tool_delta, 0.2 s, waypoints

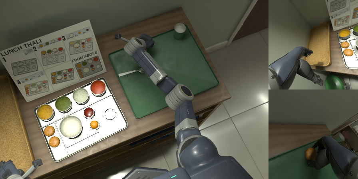R 41 1342 716, 0 100 0, 50 0 86, 29, tips 15 15 124, 15 74 125, 6 44 72, -10 40 64, -21 39 58. L -446 1169 83, 0 100 0, 80 0 -60, 96, tips 15 12 123, 21 -106 124, 4 -106 125, -13 -107 122, -28 -104 102. Base. Camera 1369, 0 94 34, 100 0 0

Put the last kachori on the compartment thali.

R501499491500500500484t501510499i501492499m500500497r500500497l501501497 L500500500 B500500500
